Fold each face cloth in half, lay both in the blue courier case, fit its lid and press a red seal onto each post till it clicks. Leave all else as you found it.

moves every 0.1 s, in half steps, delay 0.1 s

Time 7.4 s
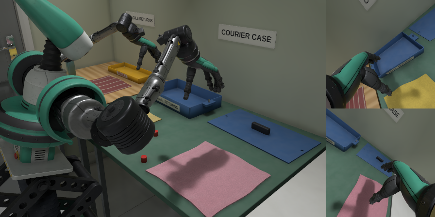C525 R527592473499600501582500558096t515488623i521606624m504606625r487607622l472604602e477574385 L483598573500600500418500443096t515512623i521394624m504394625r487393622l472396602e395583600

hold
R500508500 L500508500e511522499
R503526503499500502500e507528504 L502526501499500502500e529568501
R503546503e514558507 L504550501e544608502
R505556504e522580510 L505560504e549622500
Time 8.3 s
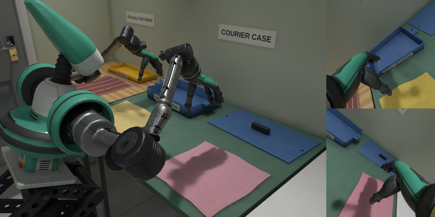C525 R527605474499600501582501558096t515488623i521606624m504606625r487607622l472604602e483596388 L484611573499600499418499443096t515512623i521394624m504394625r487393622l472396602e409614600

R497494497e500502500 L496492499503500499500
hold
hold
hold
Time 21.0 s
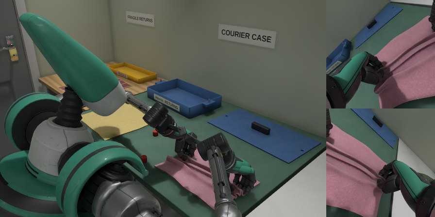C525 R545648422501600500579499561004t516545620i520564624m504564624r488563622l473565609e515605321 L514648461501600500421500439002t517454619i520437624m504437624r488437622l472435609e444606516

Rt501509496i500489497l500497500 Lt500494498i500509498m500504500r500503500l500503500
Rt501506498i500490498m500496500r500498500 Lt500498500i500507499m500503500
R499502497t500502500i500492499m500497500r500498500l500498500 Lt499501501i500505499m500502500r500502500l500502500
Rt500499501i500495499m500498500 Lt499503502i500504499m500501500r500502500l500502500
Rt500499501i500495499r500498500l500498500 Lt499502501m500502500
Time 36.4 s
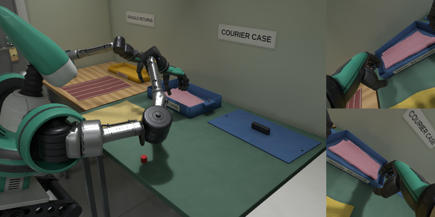C525 R508619550511599509580486558051t515514625i521580625m504580626r488580622l473582610e491611455 L478619590511599509421514441052t515487624i521419626m504419625r488420622l473416610e371593582

R399504455493498508500i500512500m500513500r500513499 L399504451493500508500t500512500r500487500e422500511
R397504454493498508500i500507500l500506498e503502492 L397506450493498508500l500494498e422500507
R397504454493498508500e504480489 L397504450492498510500e423502503
R398502457493498508500r500501500e505456485 L396504452492498510500e426504500
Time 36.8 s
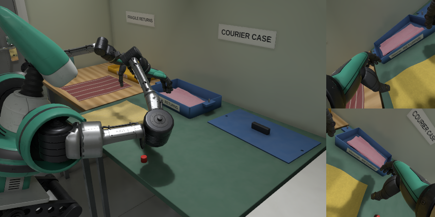C525 R485619540506600505579492560082t515498625i521595626m504595626r488596621l472597606e492611451 L454620580506600504421508440081t515502624i521405626m504405625r488405622l473405607e351594585

R400504458493498508500e505442485 L400504453493500508500
R408506460493498508500e503438486 L407506456495500509500
R430504470495500509500e499446489 L431504466496500507500
R454502480e499460491 L455502476496500505500
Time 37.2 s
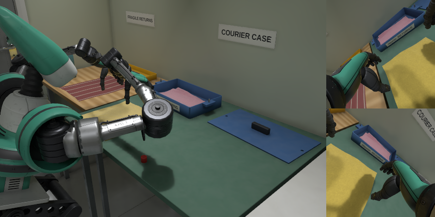C525 R467620532502600501579498561082t515498625i521595626m504596626r488596621l472597606e492600448 L436620571502600502421502439081t515502624i521405626m504405625r488405622l473405607e338595584

R476502490e499480496 L479502488
Re501494498
L500498500499500502500
hold
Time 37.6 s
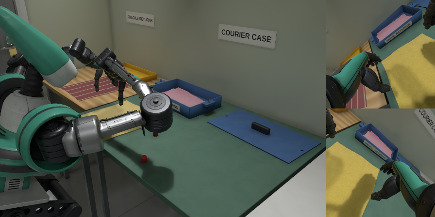C525 R464621531500600500579500561082t515498625i521595626m504596626r488596621l472597606e492597448 L433621570500600500421501439081t515502624i521405626m504405625r488405622l473405607e336596584

hold
R499510497e500494494 L499512497
R499526497e502496488 L499528497
R499550496e506504481 L500552500
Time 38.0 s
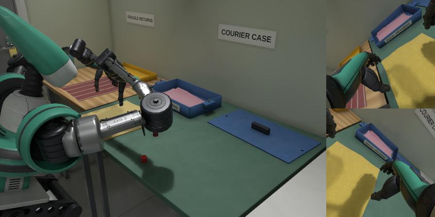C525 R464623531500600500579500561082t515498625i521595626m504596626r488596621l472597606e492596447 L433623569500600500421500439081t515502624i521405625m504405625r488405622l473405607e335596584

R502572494e508520482 L500572500
R502586494e506532489 L501586498
R501584496e506536489 L501582498
R498570495 L499570497
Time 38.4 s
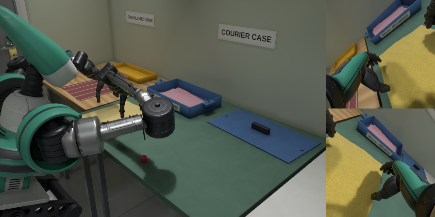C525 R464639530500600500579500561082t515498625i521595626m504596626r488596621l472597606e494602444 L433639569500600500421500439081t515502624i521405625m504405625r488405622l473405607e333601584

R498554495 L498554499
R499536497 L501538498
R502526501 L500526500
R500516500 L500514500
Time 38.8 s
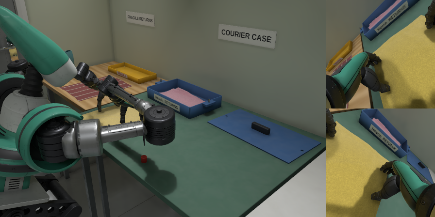C525 R464648529500600500579500561082t515498625i521595626m504596626r488596621l472597606e494606443 L433647569500600500421500439081t515502624i521405625m504405625r488405622l473405607e332604584

R500508500 L498508499
Rt500502500i500499500m500499500r500495500l500497501 L500506500
R500504500t500507501i500496501m500498500l500495502 L500504500
Rt500510501i500495501m500497500r500495500
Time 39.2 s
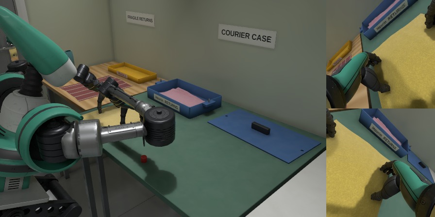C525 R464648529500600501579500561082t515498625i521595626m504596625r488593621l472595607e494606443 L433648569501600500421501439081t515502624i521405625m504405625r488405622l473405607e332604584

Rt500509501
hold
Rt501514501i500494500m500496500 Lt500496501i500501500m500501500r500504500l500502501
R499504497t501519500i499491500m500494500 L498502499t501492501i500504500m500502500r500506500l500503501
Rt501529498i499486500m500491500r500499500 L496502499t501485501i500507501m500504500
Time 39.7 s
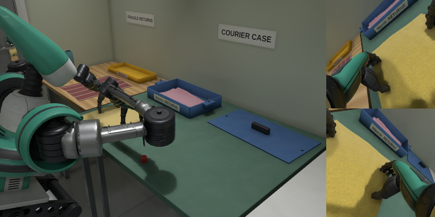C525 R464648529500600501579500561074t515503625i521591626m504594625r488590621l472592608e494606443 L433648569501600500421501439081t515501624i521405625m504405625r488407622l473406607e332604584

R499504497t501527498i500488500m500491500r500498500l500498501 L496502499t501476500i500511501m500507500
R498504499t501523496i500489499m500491499r500494500l500495501 L498502499t502465497i499516501m500511500l499501501
R498504499i500488498m500487499r500489500l501489501 L498504499t502470496i499515500m500510500r500502500l500503501
R499504497t500505498i500492498m500491499r500492500l500492500 L498504499t501478495i500513498m500511499r500507500l500507501
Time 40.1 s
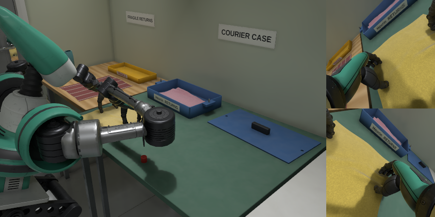C525 R464648529500600501579500561038t516528623i521579626m504584625r488586621l472588609e494606443 L433648569500600500421500439048t516478625i521417627m504412625r488411622l472408608e332604584

R497502497t500491501i500501500m500499500r500499500l500499500 L497504497t500493497i500512497m500512499r500512500l500512500
R495502496t499484502i500506500r500501500l500502500 L494504494t499501500i500509498m500509499r500509500l499506499
R493502496t499477502i500512501m500508501r500507500l501505500 Lt499513503i500499500m500501500r500501500l499497499
R495502496t499485501i500505500m500501501r500499500l500499500 L495502496t499519503i500494501m500498501r500499500l500496499
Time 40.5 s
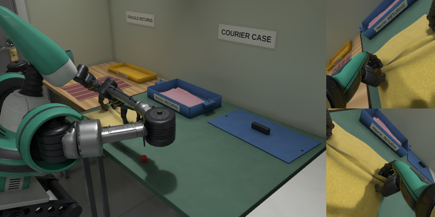C525 R463648528500600501579499561038t516525623i521576625m504580624r488582621l472584609e494607443 L433648568501600500421501439025t516465621i521427624m504422624r488421622l473421610e332604583

R495502496t499483500i500508500m500504501r500503500l500503500 Lt499524503i500488501m500493501r500493500l500494500
Rt499488500i500503500m500501501r500499500l500501500 L497502497t499516502i500494501m500499501r500500499l500501499
R497502497i500503500r500501500 L497502497t499516500i500492500m500496500r500497499l500498500
R497502497t500499500i501500500r500498500l500499500 L495504496t499512500i500497500m500499501r500501500l500501500
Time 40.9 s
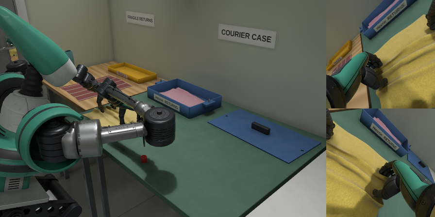C525 R463648528500600501579499561061t515508624i521584625m504584625r488584622l473587610e494606443 L432648568501600500421501439049t515483625i521419626m504419625r488417622l472416609e331604583

R495502496t501511500i500495500m500497500r500495500l500494500 L495504496t499511500
R495504496t501524498i500488500m500494499r500495500 Lt500502500r500502500l500502500
R495504496t502537493i499482498m500489498 L495504496t500491500i500504500m500502500r500506500l500506500
Rt503538489i499480496m500486497r500496500l500497500 L495504496t501478497i500510499m500506498
